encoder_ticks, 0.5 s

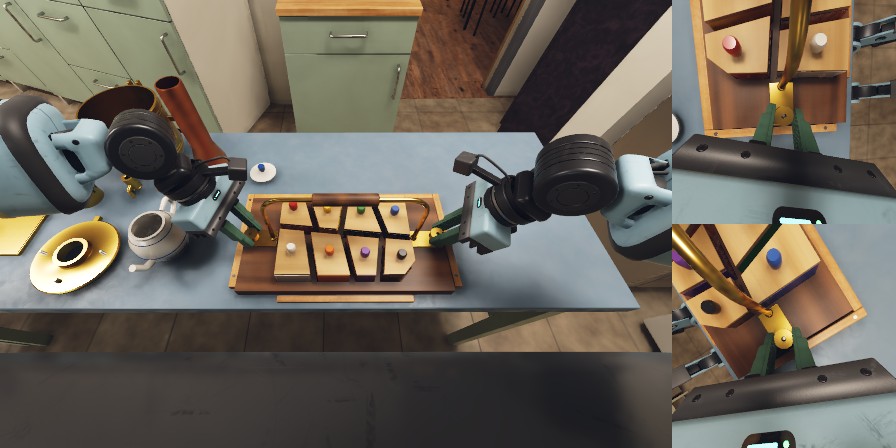R joints 103 62 -80 127 80 -65 -6, 444 -190 786, 15 39 -91, 94 -35 0, 23. L joints 122 52 -101 116 101 -62 -45, 444 157 786, -10 -39 -92, -97 24 0, 24. Torso joints 313. Base. Head 0 58. Camera 212 0 1198, 52 0 -85, 0 -100 0
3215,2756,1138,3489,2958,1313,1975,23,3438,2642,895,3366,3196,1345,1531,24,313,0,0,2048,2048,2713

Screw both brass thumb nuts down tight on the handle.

3135,2686,1196,3599,2664,1119,2707,0,3402,2491,952,3191,3285,1072,901,0,314,0,0,2048,2047,2713
